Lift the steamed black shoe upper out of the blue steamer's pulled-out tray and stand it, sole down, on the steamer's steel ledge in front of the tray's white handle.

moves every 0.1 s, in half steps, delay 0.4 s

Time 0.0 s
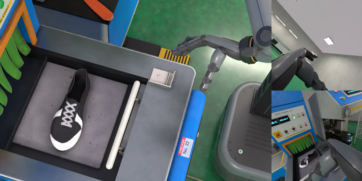C565 R543746379435564459453508588096t517487622i529606624m506607625r482607621e573699458 L656755282401485493487541591096t517513622i529394624m506393625r482393621e770788355

hold
R499500498
R489504491499498498500
R472510477496494498500
R455518462495490497500e493494485
R436526452493488498500e492492481
R418534447493484498500e485496476
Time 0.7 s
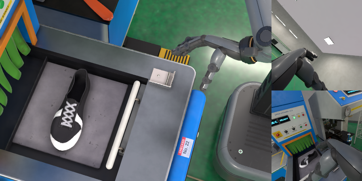C565 R543746378435564459453508588096t517487622i529606624m506607625r482607621e572699458 L656755282401485493487541591096t517513622i529394624m506393625r482393621e770788355

R400544448493482498500e481498474
R383554456496478501500e479498473
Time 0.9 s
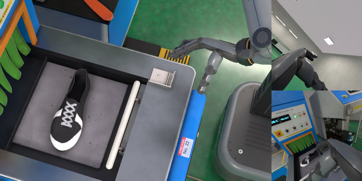C565 R539748375436564456450510586096t517487622i529606623m506607625r482607621e571699456 L656755282401485493487541591096t517513622i529394624m506393625r482393621e770788355

R372566467498476504500e478502471
R368576487504474507500e477506470
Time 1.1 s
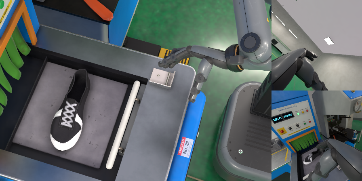C565 R531751369439563452446512583096t517487622i529606623m506607625r482607621e569699454 L656755282401485493487541591096t517513622i529394624m506393625r482393621e770788355

R367584508508472509500e477508470
R374590531513470510500e477510473
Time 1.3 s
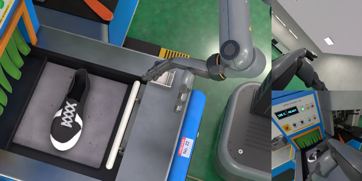C565 R519756363443562446441514579096t517487622i529606623m506607625r482607621e567699450 L656755282401485493487541591096t517513622i529394624m506393625r482393621e770788355

R387594552519468507500e476514475
R402594570524468506500e479516479
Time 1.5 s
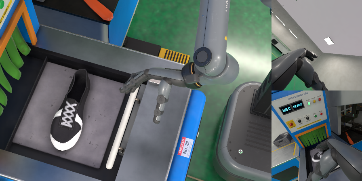C565 R505764360448562441433513573096t517487622i529606623m506607625r482607621e564699447 L656755282401485493487541591096t517513622i529394624m506393625r482393621e770788355

R421588583527470503500e481516484
R441580590527472501500e484516487
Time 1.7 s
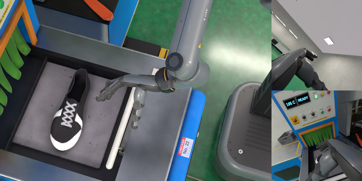C565 R490773362452562438425508566096t517487622i529606623m506607625r482607621e561701444 L656755282401485493487541591096t517513622i529394624m506393625r482393621e770788355

R456566587526474499500
R471554577523480496500
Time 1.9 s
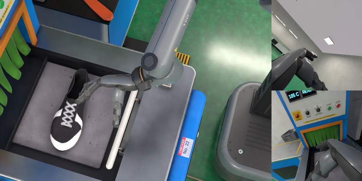C565 R479784368459567438417501556096t517487622i529606623m506607625r482607621e559703441 L656755282401485493487541591096t517513622i529394624m506393625r482393621e770788355

R484540561517486496500
R491524542511490498500
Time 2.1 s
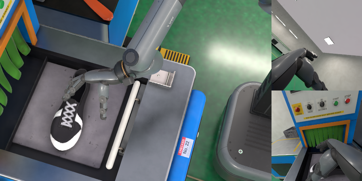C565 R471794377465573441411495546096t517487622i529606623m506607625r482607621e557704440 L656755282401485493488541591096t517513622i529394624m506393625r482393621e770788355

R497510518
hold
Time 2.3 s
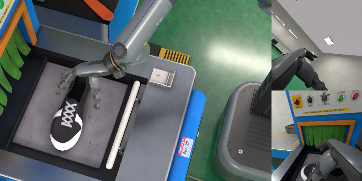C565 R467801387471578445407492537096t517487622i529606623m506607625r482607621e556706439 L656755282401485493488541591096t517513622i529394624m506393625r482393621e770788355

R500500500
R500500500
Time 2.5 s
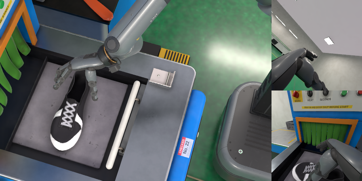C565 R466805393475582448405492532096t517487622i529606623m506607625r482607621e555707439 L656755282401485493488541591096t517513622i529394624m506393625r482393621e770788355

hold
R497512500502500499500
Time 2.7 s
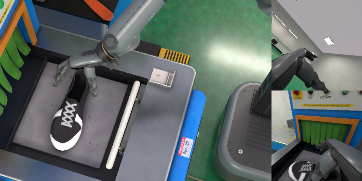C565 R465805394476582449405491530096t517487622i529606623m506607625r482607621e555707440 L656755282401485493487541591096t517513622i529394624m506393625r482393621e770788355

R493532498
R489556493t500504501i500496501m500495500r500495500
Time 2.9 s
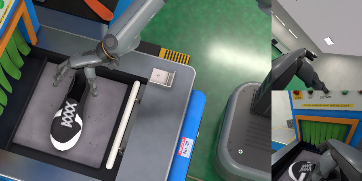C565 R465805394476582449405491530096t517487622i529606623m506607625r482607621e555707439 L656755282401485493487541591096t517513622i529394624m506393625r482393621e770788355

R487572490t500505501i499495501
R488576489500502500500t500510501i499490501m500490500r501490500
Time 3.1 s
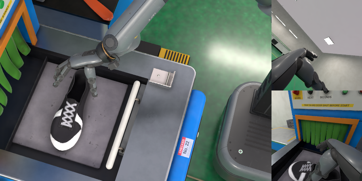C565 R465806394476583449405491530096t517487622i529606623m506607625r482607621e554708439 L656755282401485493487541591096t517513622i529394624m506393625r482393621e770788355

R491566489t500509501i499493500m500489500r501489500
R495550491t500512500i499490500m500488500r501488500
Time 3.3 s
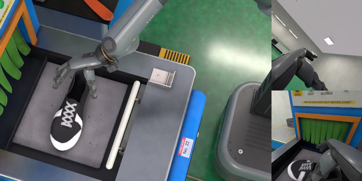C565 R464812394476583449405491530096t517488622i529605624m506606625r482606621e552713439 L656755282401485493487541591096t517513622i529394624m506393625r482393621e770788355

R498534494t500513500i499488500m500488500r501488500
R499518496t500512500i499488500m500488500r501488500
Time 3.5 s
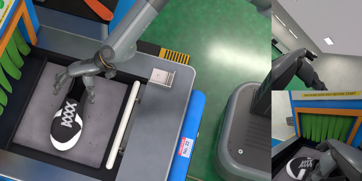C565 R463821393476583449405492531091t517493623i528600625m506601625r483601621e548720439 L656755282401486493488541591096t517513622i529394624m506393625r482393621e770788355

R499508498t500513500i499488500m500488500r501488500
Rt500506500m500492500r501493500
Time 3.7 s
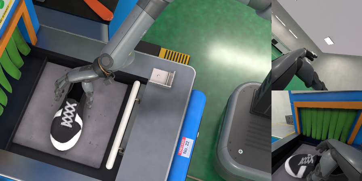C565 R462827392476583450405492531078t517499624i528594625m506594625r483593621e546725439 L655755282401486493488541591096t517513622i529394624m506393625r482393621e770788355

Rt500505500i500499500m500501500r500496500
Rt500508500i500497500m500500499r500496500
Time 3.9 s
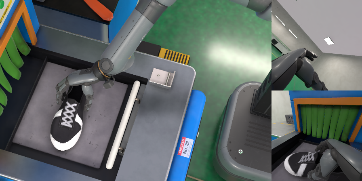C565 R462829391476583449405492531062t517507623i527586625m506586625r484586621e545727438 L656755282401485493487541591096t517513622i529394624m506393625r482393621e770788355

Rt500512499i500496500m500498500
hold
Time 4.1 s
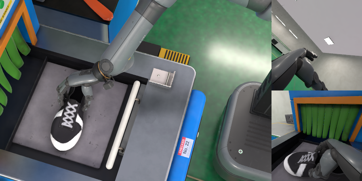C565 R461830391476583449405491531050t517513624i527580625m506580625r484580621e545727438 L656755282401485493487541591096t517513622i529394624m506393625r482393621e770788355

Rt500509498i500494499m500495500r500495500
Rt500507499i500494499m500495500r501494500
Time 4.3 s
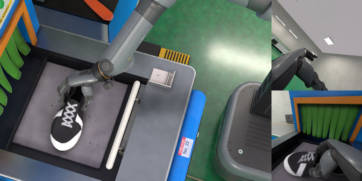C565 R461830391476583450405491531049t517515624i527580625m506581624r485579621e545727438 L656755282401485493487541591096t517513622i529394624m506393625r482393621e770788355

Rt500507499i500494499
Ri500495499m500496499r500495500
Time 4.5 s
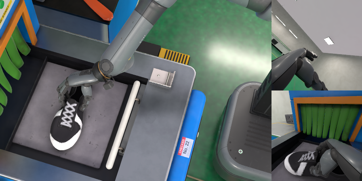C565 R461830391476583450405491531040t517522623i526577625m506579624r485577621e545727438 L656755282401485493487541591096t517513622i529394624m506393625r482393621e770788355

Rt500506499i500495499m500497499r500496500
Ri500495500m500497500r500496500
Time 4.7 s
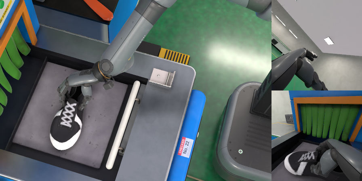C565 R461830391476583450405491531034t517525622i526574624m506576624r485574621e545727438 L656755282401485493487541591096t517513622i529394624m506393625r482393621e770788355

Rt501505499
Rt501505499i500496500m500498500r500497499
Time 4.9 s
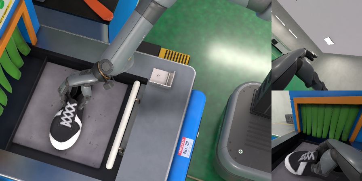C565 R461830391476583450405491531029t517527622i526572624m506574624r485572621e545727438 L656755282401485493487541591096t517513622i529394624m506393625r482393621e770788355

Rt501506499i500496499m500497499r500496499
Ri500496499
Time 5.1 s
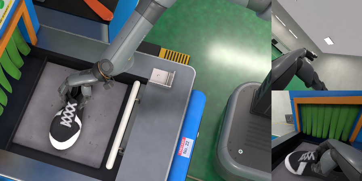C565 R461830391476583450405491531026t517528622i526570624m506572624r485570622e545727438 L656755282401485493487541591096t517513622i529394624m506393625r482393621e770788355

Rt500505499m500498500
Rr500498500
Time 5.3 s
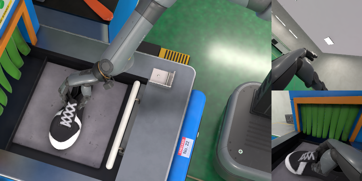C565 R461830391476583450405491531024t517529622i526569624m506571624r485569621e545727438 L656755282401485493487541591096t517513622i529394624m506393625r482393621e770788355

Rt500505499i500496499m500499500r500498500
Rt501509498i499493499m500497500
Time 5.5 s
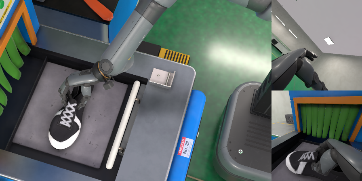C565 R461830391476583450405491531021t518531622i525568624m506569623r486567621e545727438 L656755282401485493487541591096t517513622i529394624m506393625r482393621e770788355

Rt501510498r500498500
Rm500497500r500498500
Rt501509498i499494499m500497500r500497500
Ri499493499r500496500
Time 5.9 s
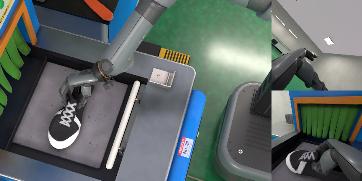C565 R461830391476583450405491531018t517533622i525567624m506567623r486566621e545727438 L656755282401485493487541591096t517513622i529394624m506393625r482393621e770788355

Rt500508497m500497499
Rt500508497i499493498m500496499r500496500
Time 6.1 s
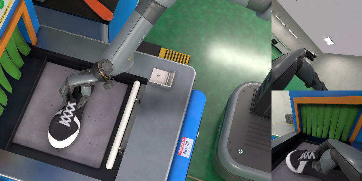C565 R461830391476583450405491531013t518536622i525565624m506566624r486565621e545727438 L656755282401485493487541591096t517513622i529394624m506393625r482393621e770788355

Rt500509497i499493498
Rt501508498
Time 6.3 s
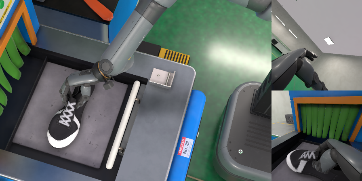C565 R461830391476583450405491531010t518537622i525564624m506564624r486564621e545727438 L656755282401485493487541591096t517513622i529394624m506393625r482393621e770788355

hold
Rm500498500r500498500
R503488500t501508497i500494498m500497499
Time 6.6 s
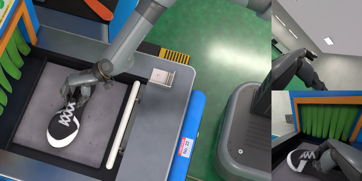C565 R461830391476583450405491531007t517539621i525562624m506562623r486561621e545727438 L656755282401485493487541591096t517513622i529394624m506393625r482393621e770788355

R504470499r500498500
R506448498i499493498m500497499r500498499
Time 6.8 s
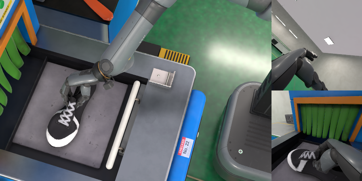C565 R461830391476583450405491531006t517539621i525561624m506562623r486560621e545727438 L656755282401485493487541591096t517513622i529394624m506393625r482393621e770788355

R512432495
R528420489500498500500
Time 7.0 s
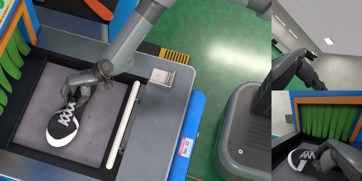C565 R462829391476583450405491531006t517539621i525561624m506562624r486560622e546727439 L656755282401485493487541591096t517513622i529394624m506393625r482393621e770788355

R545416482501496502500t501508497
R566426472501494502500r500499500
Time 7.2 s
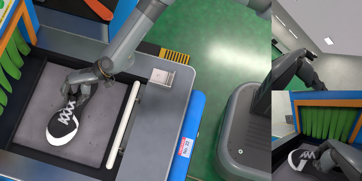C565 R462824391476583450405491531005t517540621i525561624m506561623r486559621e547722439 L655755282401485493487541591096t517513622i529394624m506393625r482393621e770788355

R584448465501494502500
R595472461501494502500
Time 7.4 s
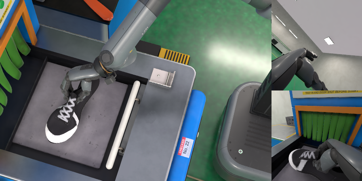C565 R465815390476583450405491531005t517539621i525560624m506561623r486558621e550715439 L655755282401485493487541591096t517513622i529394624m506393625r482393621e770788355

R598490458501494502500
R598498458501494502500
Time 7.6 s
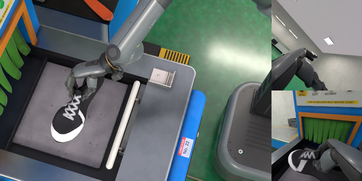C565 R472807387476583450405490529005t517539621i525560624m506561623r486558621e555707440 L656755282401485493487541591096t517513622i529394624m506393625r482393621e770788355

R598500458501494502500
R601502458501494502500
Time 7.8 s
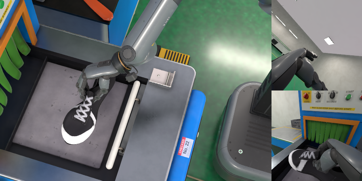C565 R482803383476583450404489527005t517539621i525560624m506561623r486558621e559702441 L656755282401485493487541591096t517513622i529394624m506393625r482393621e770788355

R601504458503494503500
R591512462501494502500
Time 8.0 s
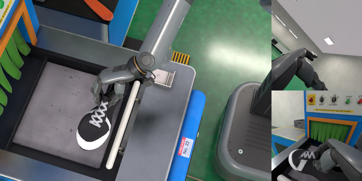C565 R493803378477583450404488525005t517539621i525560624m506561623r486558621e561700442 L656755282401485493487541591096t517513622i529394624m506393625r482393621e770788355

R579522466
R562532474500498500500
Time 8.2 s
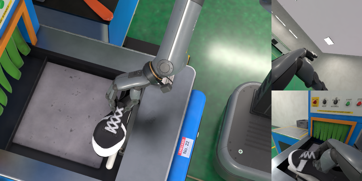C565 R504803373477583450404487523005t517539621i525560624m506561623r486558621e561700442 L656755282401485493487541591096t517513622i529394624m506393625r482393621e770788355

R543540482
R523536490
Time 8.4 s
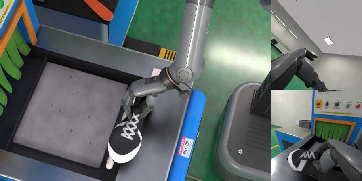C565 R515805369477584450403486521005t517539621i525560624m506561623r486558621e560702442 L656755282401485493487541591096t517513622i529394624m506393625r482393621e770788355

R512526495
R504514499
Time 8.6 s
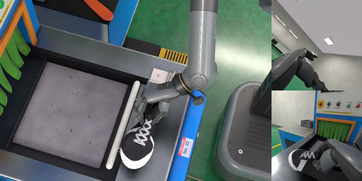C565 R522808366477584450403486520005t518539621i525560624m506561623r486558621e556706441 L656755282401485493487541591096t517513622i529394624m506393625r482393621e770788355

R503506500
hold
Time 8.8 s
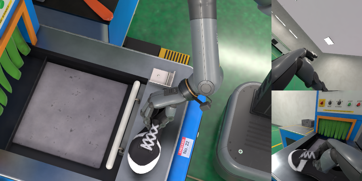C565 R525812364477584450403486520005t518539621i525560624m506561623r486558621e553711440 L656755282401485493487541591096t517513622i529394624m506393625r482393621e770788355

hold
hold
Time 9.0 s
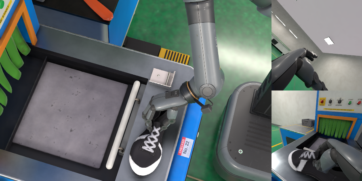C565 R525814364477584450403486520005t518539621i525560624m506561623r486558621e551713439 L656755282401485493487541591096t517513622i529394624m506393625r482393621e770788355

R500502500
R500504500
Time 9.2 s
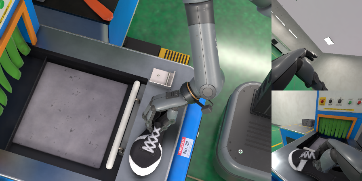C565 R526814364477584450403486520005t518539621i525560624m506561623r486558621e551713439 L656755282401485493487541591096t517513622i529394624m506393625r482393621e770788355

Rt500498500i500503500m500505501r499507501
Rt499479503i502518502m500516502r498518502
Rt499466502i502526501m500522501r497529500
Rt500468501i502525500m500525500r498524499
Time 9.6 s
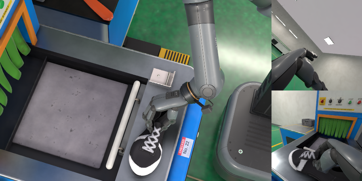C565 R525815364477584450403486520005t518539621i525560624m506561623r486558621e551713439 L656755282401485493487541591096t517513622i529394624m506393625r482393621e770788355

Rt500474498m500520499
Rt500487498i501507499m500510499r499507499
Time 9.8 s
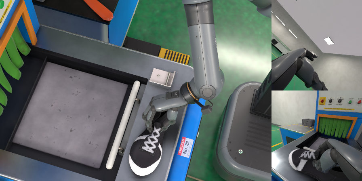C565 R525815364477584450403486520010t518537622i525563624m506563624r486561622e551713439 L656755282401485493487541591096t517513622i529394624m506393625r482393621e770788355

Rt500498500i500501500m500502500
R500498500t500500501i500503500m500502500r500505500
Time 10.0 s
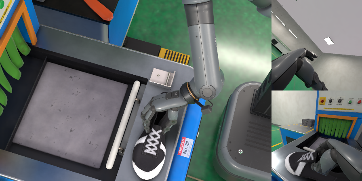C565 R525815364477584450403486520047t517516624i527580625m506578625r485580623e551713439 L656755282401485493487541591096t517513622i529394624m506393625r482393621e770788355

R501488502t500495501i501509500m500508500r499510500
R501472502t500490499i501512500m500514500r499513500
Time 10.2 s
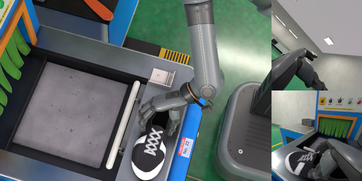C565 R525815364477584450403486520073t517501623i528590625m506591625r484588621e551713439 L656755282401485493487541591096t517513622i529394624m506393625r482393621e770788355

R501452504t500489498i501510499m500513500r499513500
R501436504i501506499
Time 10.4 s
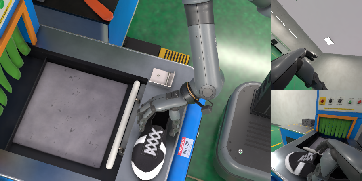C565 R525815364477584450403486520075t517499623i528591625m506592624r484590621e551713439 L656755282401485493487541591096t517513622i529394624m506393625r482393621e770788355

R502420506i500503499
R501410507
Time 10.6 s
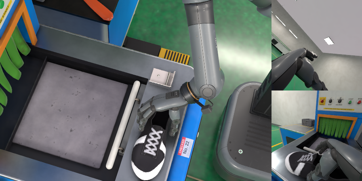C565 R526813364478584450403486520083t517497624i528596625m506596624r483596621e553711440 L656755282401485493487541591096t517513622i529394624m506393625r482393621e770788355

R502410506t500499500e580440532
R501418504e565474555
